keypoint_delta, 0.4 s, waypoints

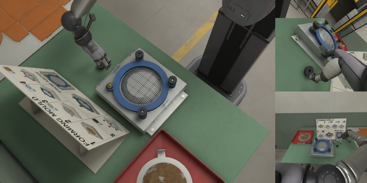R -172 930 532, 0 100 0, 72 0 -69, 57, tips 12 5 104, 20 74 105, 5 74 105, -9 34 55. Base. Camera 991, -3 92 39, 100 3 0

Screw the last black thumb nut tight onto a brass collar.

R490526504501500496497501505t500500500i500500500m500500500r500500500 B500500500
